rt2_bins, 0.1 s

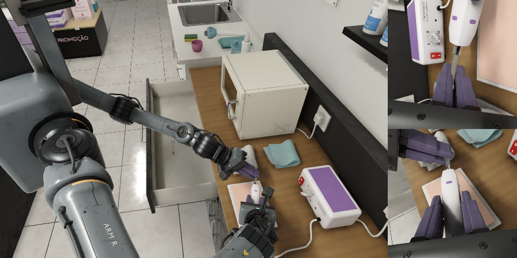R 437 -426 979, 61 54 -58, 66 -76 0, 29. L 514 -350 979, 55 -60 -57, -37 44 -82, 8. Base. Camera 46 -665 1700, 42 60 -68, 80 -60 -4

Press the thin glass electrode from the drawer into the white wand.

0 128 128 128 128 128 128 255 126 127 128 128 128 128 255 128 128 128
